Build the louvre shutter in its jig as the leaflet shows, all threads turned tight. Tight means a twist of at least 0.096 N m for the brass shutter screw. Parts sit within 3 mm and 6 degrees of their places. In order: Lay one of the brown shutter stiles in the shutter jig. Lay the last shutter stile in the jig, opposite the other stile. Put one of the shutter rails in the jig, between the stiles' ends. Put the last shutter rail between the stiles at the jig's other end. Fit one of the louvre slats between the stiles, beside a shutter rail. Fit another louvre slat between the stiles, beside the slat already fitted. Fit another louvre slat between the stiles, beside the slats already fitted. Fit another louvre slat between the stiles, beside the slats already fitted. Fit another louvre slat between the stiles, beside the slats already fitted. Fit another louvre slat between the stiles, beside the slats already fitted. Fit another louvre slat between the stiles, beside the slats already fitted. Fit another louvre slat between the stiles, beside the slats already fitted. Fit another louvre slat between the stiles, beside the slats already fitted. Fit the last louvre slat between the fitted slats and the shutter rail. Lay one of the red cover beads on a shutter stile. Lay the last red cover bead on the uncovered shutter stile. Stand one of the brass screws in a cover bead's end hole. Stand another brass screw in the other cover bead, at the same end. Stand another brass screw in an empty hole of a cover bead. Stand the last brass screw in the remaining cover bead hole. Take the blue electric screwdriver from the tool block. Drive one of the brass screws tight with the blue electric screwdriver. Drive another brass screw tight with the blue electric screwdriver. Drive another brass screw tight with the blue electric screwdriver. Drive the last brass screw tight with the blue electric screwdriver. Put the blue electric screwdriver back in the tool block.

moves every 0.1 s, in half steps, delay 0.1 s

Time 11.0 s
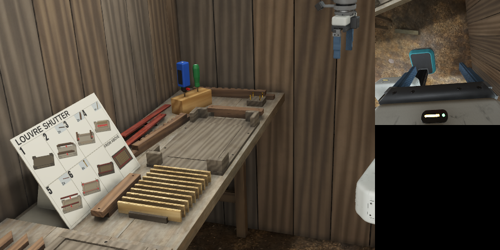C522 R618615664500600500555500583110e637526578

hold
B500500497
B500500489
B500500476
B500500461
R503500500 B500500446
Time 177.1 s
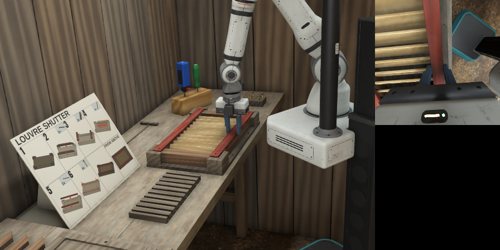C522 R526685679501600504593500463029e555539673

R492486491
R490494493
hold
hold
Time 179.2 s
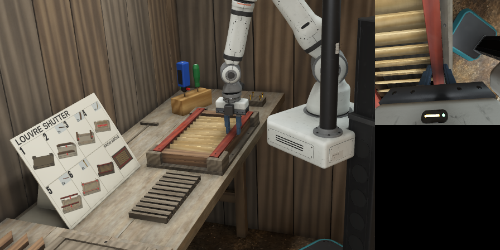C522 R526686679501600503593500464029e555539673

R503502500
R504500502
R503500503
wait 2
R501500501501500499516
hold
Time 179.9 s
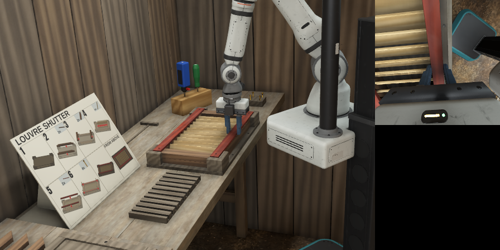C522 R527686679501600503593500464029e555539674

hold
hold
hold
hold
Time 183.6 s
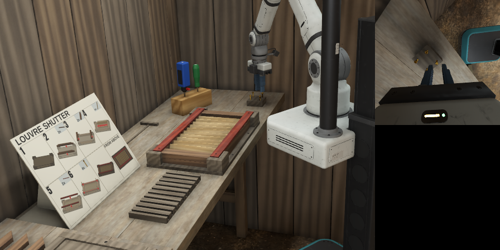C522 R563681785500600500555500416022e584551730

R500538503
R500520500
R500508500
hold
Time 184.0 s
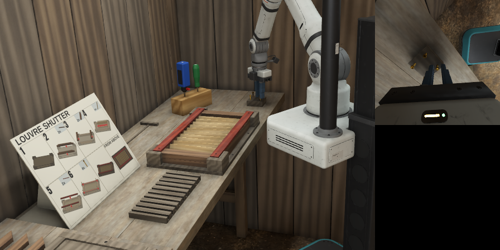C522 R563689785500600499555500416018e583555734

R501500499501500499482
hold
hold
R500498500
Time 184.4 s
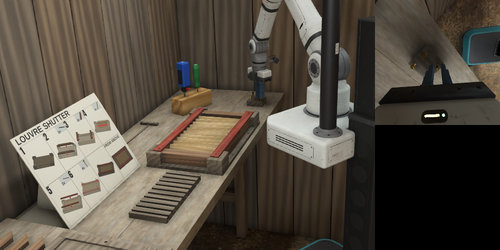C522 R563689785500600500554500416018e582555734

hold
hold
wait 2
R500472500
R499446496
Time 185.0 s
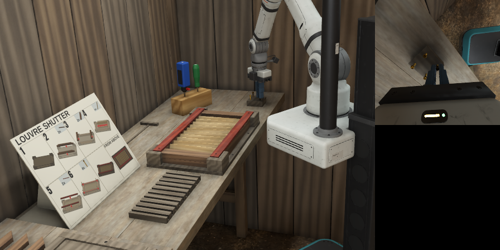C522 R563689785500600500555500416008e582555734

R493432479501498501500
R486440456500494500500
R472458430500488500500
R464476407499484501500
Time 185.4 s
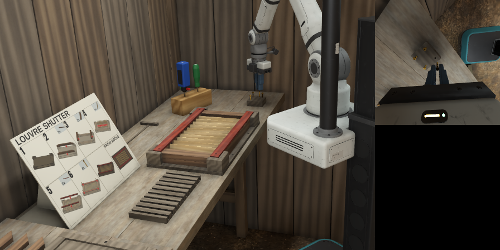C522 R562677781500600501556501417008e584547725

R461486396499482501500
R463490394499482499500
R461492396499482499500
R460494394499484501500
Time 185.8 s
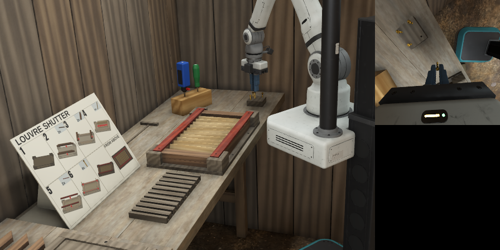C522 R554674761500600501566500425008e581540713

R461492396499484501500
R463492394499482501500
R460492394500482500500
R460494394500482500500
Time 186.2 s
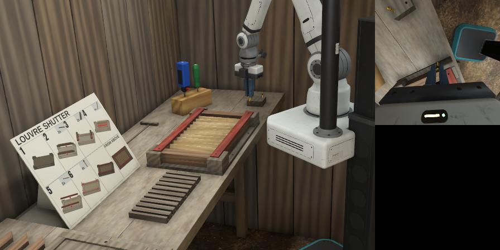C522 R547672739500600500574500433008e579535701

R460494394499482501500
R461494396497480500500
R460496397497480500500
R459496396499480501500
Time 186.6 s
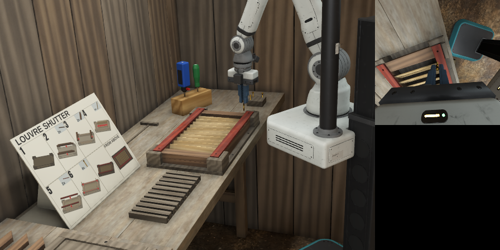C522 R539671717500600501583500444008e576532689

R459498396499482501500
R460498394499482501500
R460498394499480501500
R459498393499480501500
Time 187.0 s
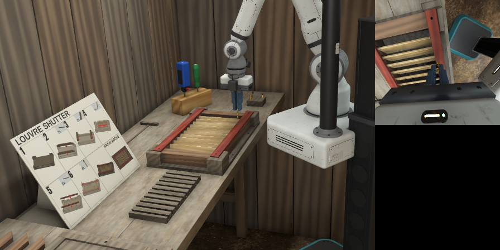C522 R531670696500600500589500455008e573531679

R459500393499482499500
R457502394499482499500
R459502396499482501500
R460502394499482501500
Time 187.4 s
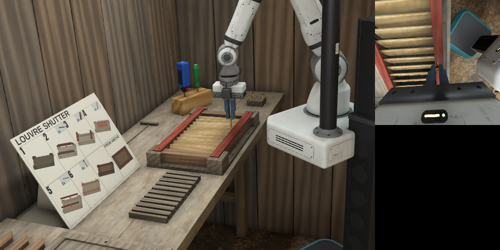C522 R523670674501600501595500468008e569531669

R459500393499482501500
R457502394497482500500
R457502394497482500500
R460502397499482499500
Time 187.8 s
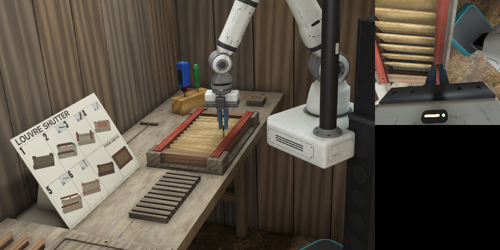C522 R515671652500600501598500481008e565533659

R467502413500486500500
R473502434499490501500
R484500466499494501500
R493500487
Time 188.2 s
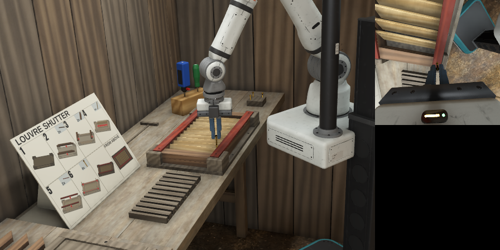C522 R509671634500600500600500491008e560537650

hold
hold
R503510503
R503518503
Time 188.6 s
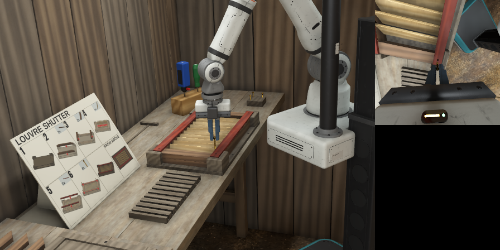C522 R508671633500600500600500492008e560537650

R501520504
R499514501
R500512500
R500510500
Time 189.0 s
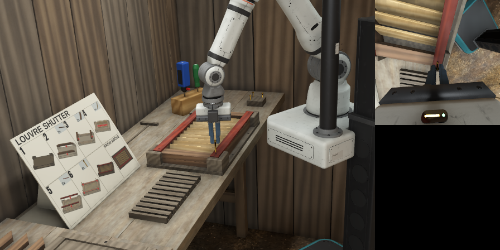C522 R508675633500600500600500492008e558539649

R500506500
hold
hold
R500506500
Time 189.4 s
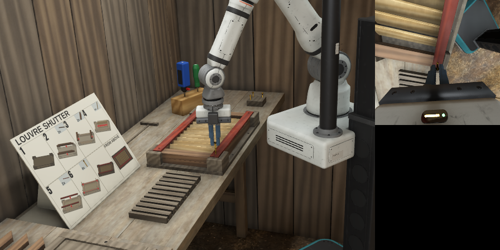C522 R508676633500600500600500492008e556539649

R501516499
R501522499
R500524500
R500520500
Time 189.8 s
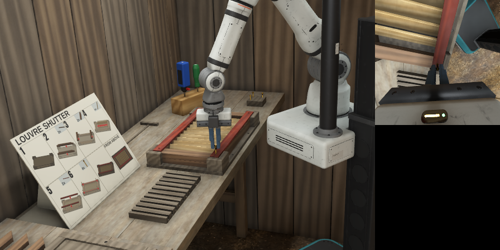C522 R508679633500600500600500492008e555541648

R500516500
R500510500
R500508500
hold
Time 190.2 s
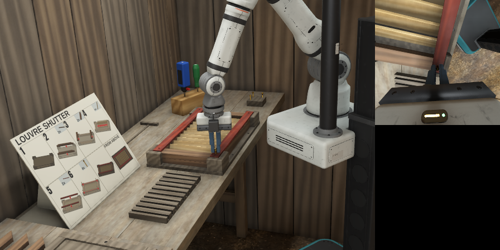C522 R508682633500600500600500492008e552543647

hold
hold
R500498500500500500510
hold
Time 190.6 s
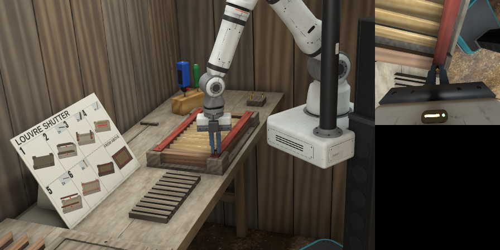C522 R508683633500600500600500492008e551543647

hold
R500498500
hold
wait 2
R501472504500500500504
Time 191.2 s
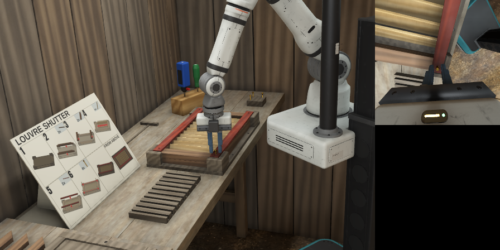C522 R508683633500600500600500492018e552543647

R504446513500502500500
R514446544500508500500
R524466577500512500500
R527488601500516500500
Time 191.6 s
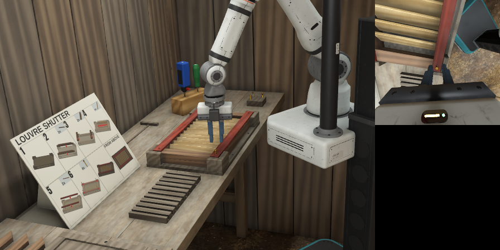C522 R510675637500600500599500490022e558538651

R531498608500518500500
R534504611500518500500
R533506613500518500500
R534506614501518499500
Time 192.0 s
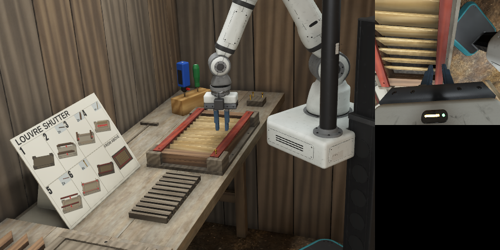C522 R516674661500600499597500477022e563534662

R534506614501518499500
R533506613501518499500
R533506613503518500500
R533508613503518500500
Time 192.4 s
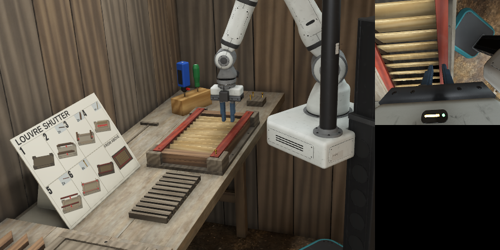C522 R522675681500600499594500466022e565534674

R534508614501518499500
R533506615500518500500
R533506615500518500500
R533506613503518500500
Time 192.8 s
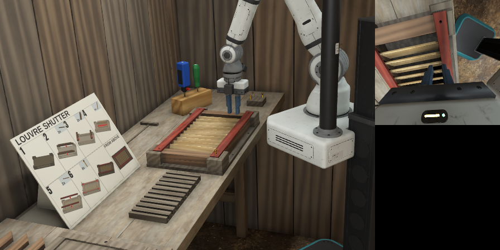C522 R529676704500600499589500454022e567534686

R533506613503518500500
R533506613501518499500
R533506615501518499500
R533506615501518499500
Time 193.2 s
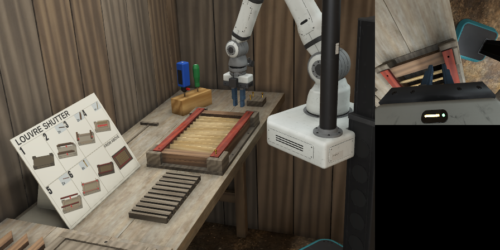C522 R536677730500600499581500441022e570537698

R533506615501518499500
R533506615501518499500
R533506613503518500500
R533506613503518500500
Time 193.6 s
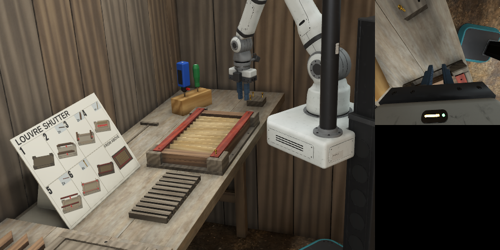C522 R543678754500600499573500431022e573542711

R533506613500518500500
R531506614500518500500
R533506610501518499500
R527504593501516499500
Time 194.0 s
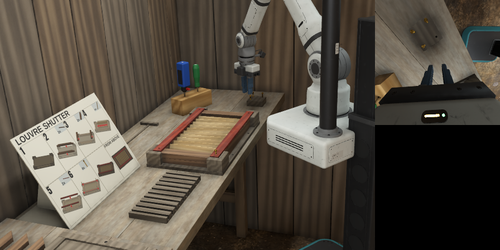C522 R549680777500600499563500422022e577548723

R520502570503512500500
R512502538
R504500513500502500500
hold
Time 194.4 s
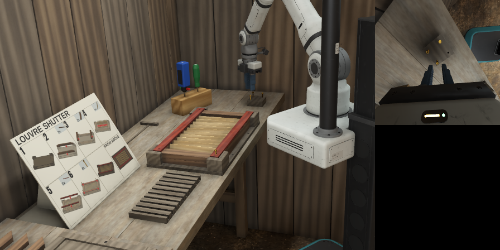C522 R553680789500600500558500418022e579554731

hold
R500520500503500500496
R500538500
R500546500500500500500
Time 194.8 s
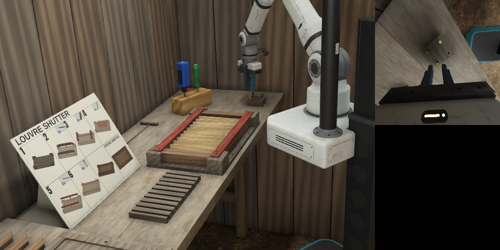C522 R553683789500600500557500418022e579554732

R500536500
R501522499
hold
hold
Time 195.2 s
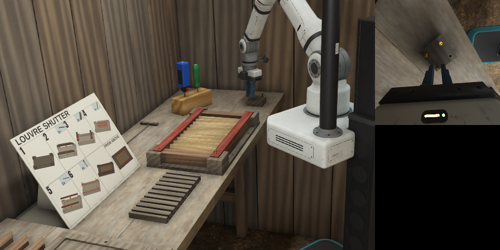C522 R553689789500600500557500418018e577559735

R500498500500500500482
hold
hold
hold
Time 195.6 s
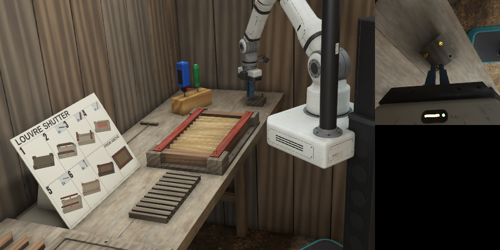C522 R553689789500600500557500418009e577559735

hold
hold
R500472500
R499446496
R486432480500496500500
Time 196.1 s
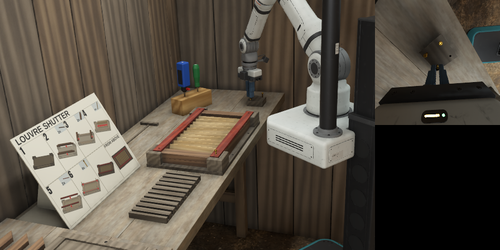C522 R553689789500600500557500418008e578558734

R473440460500492500500
R455460435500488500500
R441480415500486500500
R434492405499484499500
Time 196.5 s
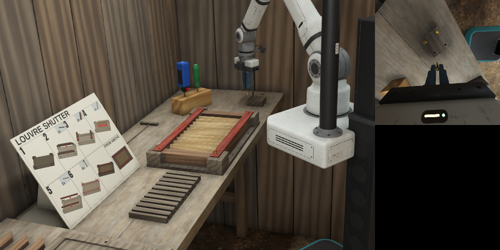C522 R548676782500600500561501421008e577549725

R434494405500484500500
R437496405499484501500
R437496405499484501500
R434496405499484501500
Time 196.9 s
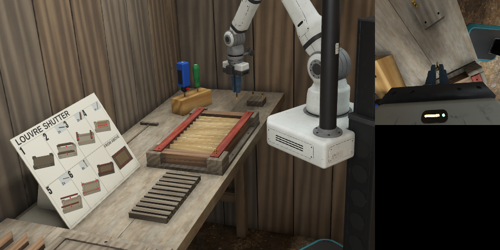C522 R536674765500600501569500427008e571544714

R434496405500484500500
R436496407500484500500
R436496407499482501500
R436496407497482500500
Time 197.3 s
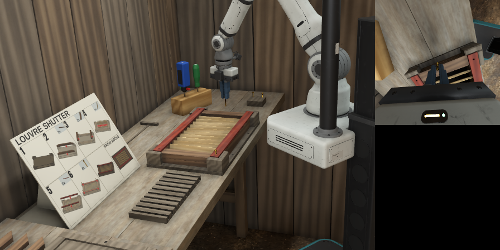C522 R521674743500600501578500437008e565542704

R434496405499484501500
R434496405500484500500
R437498405500484500500
R437498405499484501500
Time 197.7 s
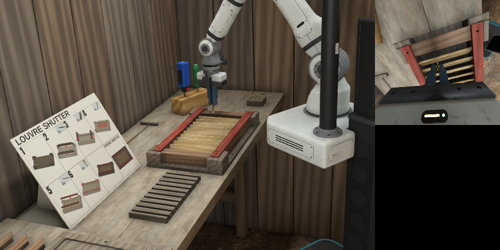C522 R508673723500600501585500447008e558541694

R437498405499484501500
R437498405499486501500
R434498405499486501500
R434498405499486499500
